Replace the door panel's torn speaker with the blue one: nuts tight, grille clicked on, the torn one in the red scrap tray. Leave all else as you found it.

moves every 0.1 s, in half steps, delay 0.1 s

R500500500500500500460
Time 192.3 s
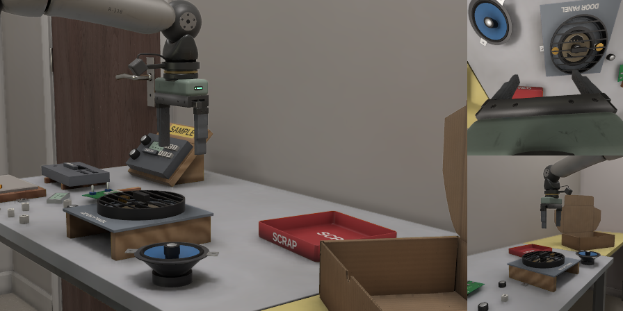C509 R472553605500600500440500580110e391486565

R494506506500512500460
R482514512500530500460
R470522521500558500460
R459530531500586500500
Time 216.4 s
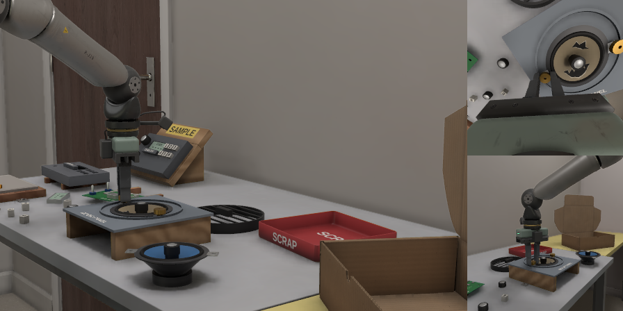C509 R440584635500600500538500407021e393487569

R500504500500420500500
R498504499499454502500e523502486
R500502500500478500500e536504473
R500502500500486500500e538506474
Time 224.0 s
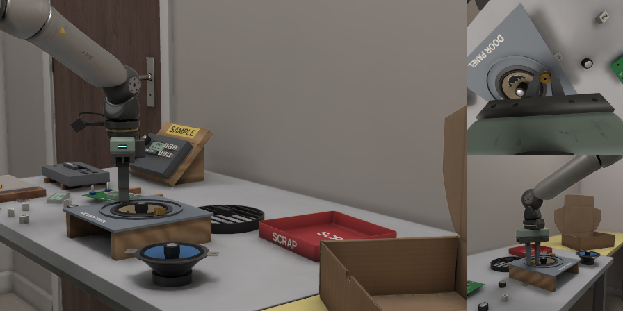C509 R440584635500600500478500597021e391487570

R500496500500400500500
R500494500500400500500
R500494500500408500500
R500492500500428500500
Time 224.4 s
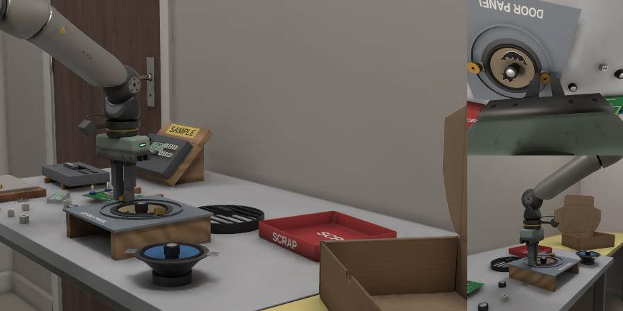C509 R440584635500600500417500556021e391487569

R500492500500452500500
R500492500500476500500
hold
hold
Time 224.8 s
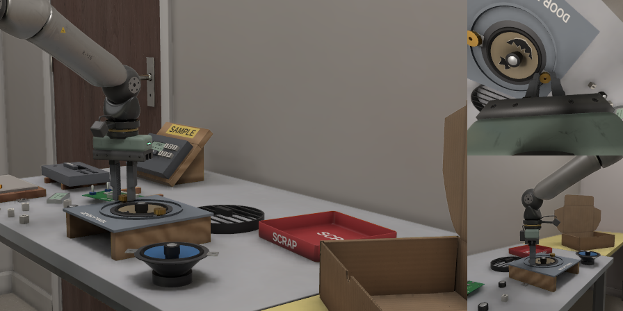C509 R440584635500600500404500528021e391487569

R500492500500482500500
R500492500500458500500
R500492500500432500500
R500492500500414500500
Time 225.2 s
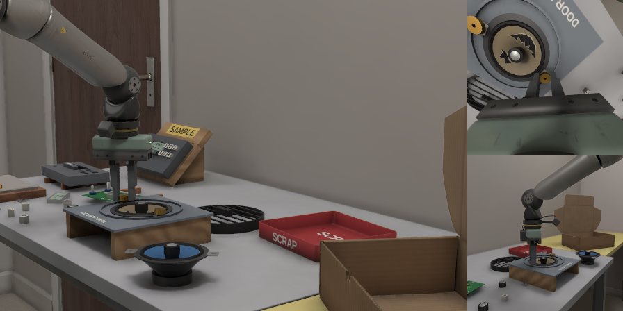C509 R440584635500600500400500507021e391487569

R500492500500408500500
R500492500500406500500
R500492500499404502500
R500492500499406502500
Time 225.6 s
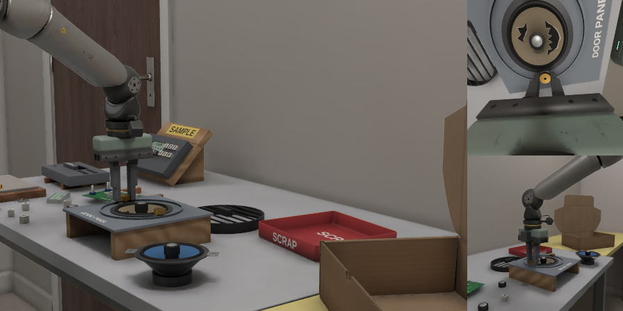C509 R440584635500600500420500441021e391487569

R500492500500424500500
R500492500500446500500
R500492500500472500500
hold
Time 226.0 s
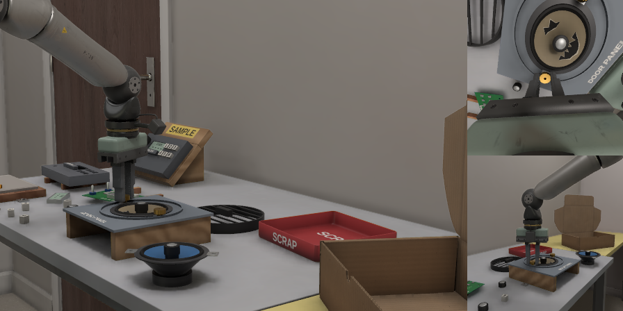C509 R440584635500600500458500409021e392487569

hold
R500492500500480500500
R500492500500456500500
R500492500500434500500
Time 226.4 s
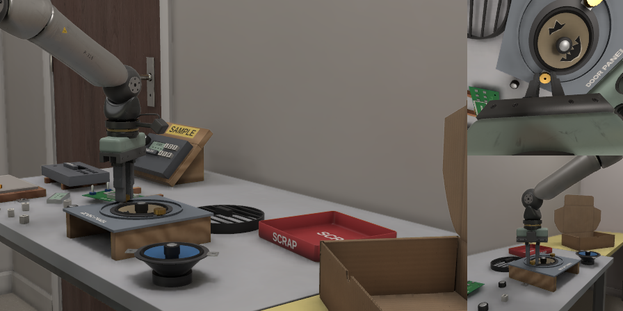C509 R440584635500600500470500405021e392487569

R500492500500416500500
R500492500500406500500
R500492500500410500500
R500492500500436500500
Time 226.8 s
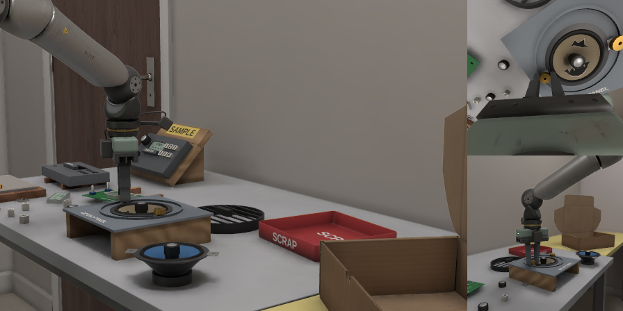C509 R440584635500600500532500405021e392487569

R500492500500462500500
R500492500500472500500
R500492500500476500500
R500492500500476500500
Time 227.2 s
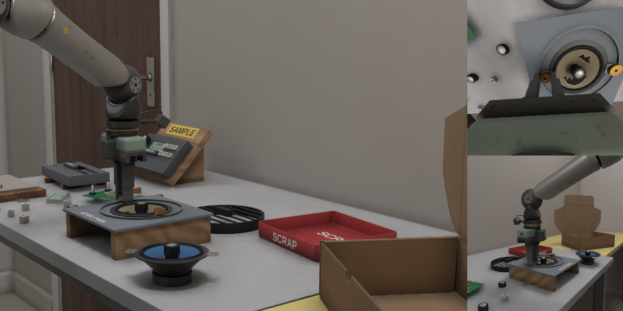C509 R440584635500600500559500419021e393487568

R500492500501476498500
R500492500500476500500
R500494500500478500500e511500490
R500494500500480500500e526502478
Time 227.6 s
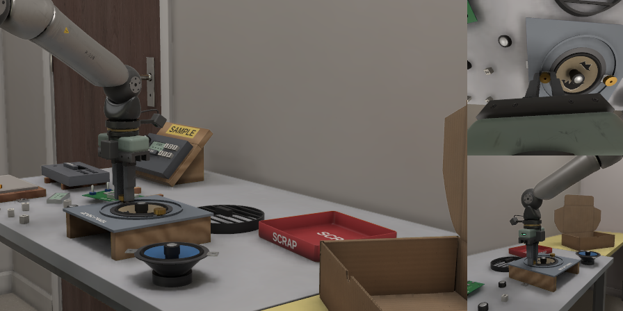C509 R440584635500600500573500432021e393487568

R500492500500484500500e534504472
R500492500500484500500e532504473
R500492500500484500500e528506478
R500492500500486500500e526506478
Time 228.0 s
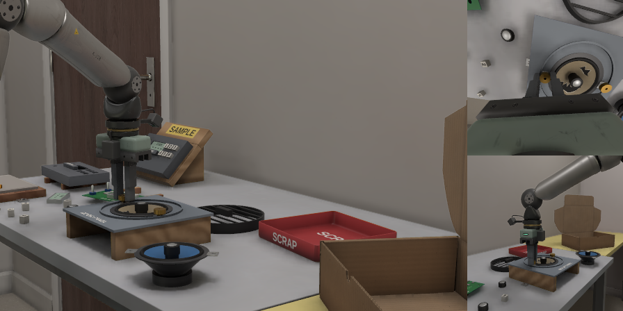C509 R440584635500600500581500442021e400488563

R500492500500488500500e526506478
R500492500500492500500e514502485
Re502500494
hold
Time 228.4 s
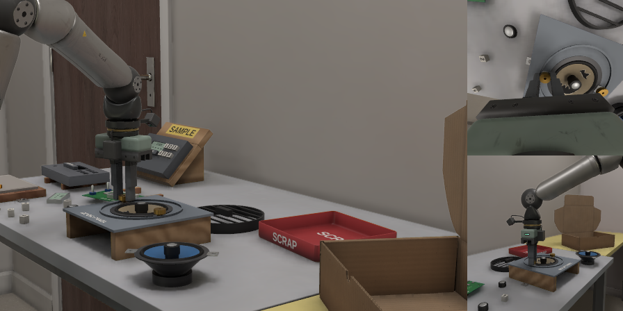C509 R440584635500600500585500448021e405489560

hold
R500492500501500498510
hold
hold
hold
